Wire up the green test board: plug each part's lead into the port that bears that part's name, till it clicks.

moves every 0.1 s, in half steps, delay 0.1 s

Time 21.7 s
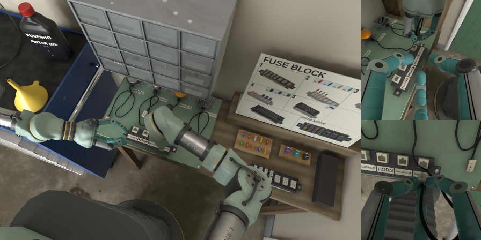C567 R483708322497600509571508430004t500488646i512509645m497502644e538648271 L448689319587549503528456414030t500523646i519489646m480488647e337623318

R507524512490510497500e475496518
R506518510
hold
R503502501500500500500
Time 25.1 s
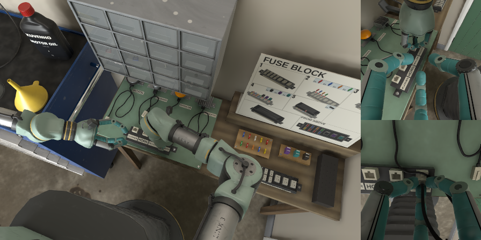C567 R483718325504599510569504428004t500488645i512510645m498502644e534644276 L449689319587549503528456415030t500523646i519489646m480488647e338623319

hold
Rt500516491i480486486m517490486 L492494497
Rt500505496i491492494m503498495 L480492497
Rt500492500i505500500m487507501 L457488500
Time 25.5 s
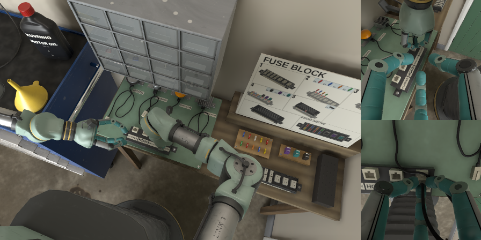C567 R484718325504599510569504427004t500488646i512510645m497502644e534644276 L448689319587549503528456415030t500523646i519489646m480488647e337623319

Rt500488501i510503501m481511503 L434482502
Rt500488502i511504502m481511504 L412476506
Rt500493501m489506502 L397472506501500502500
R499484498t500498500i503501500m496502500 L389472507e407476412
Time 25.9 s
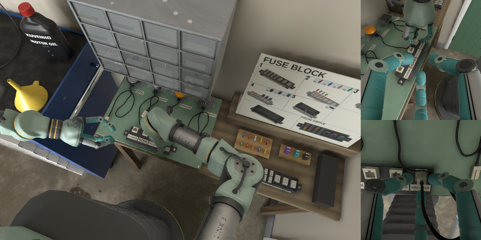C567 R484717325504599510569504427032t500475647i521512646m480512646e535644276 L436686320587549503528456414030t500523646i519489646m480488647e328620312

R501466497 L389472507501500502500e413482405
R501432497i499500500 L395476507
R501408497501502502500t500504500i497499500m503499500 L410478505
R494396502505508502500t500505500i496498500m504498500 L434482502
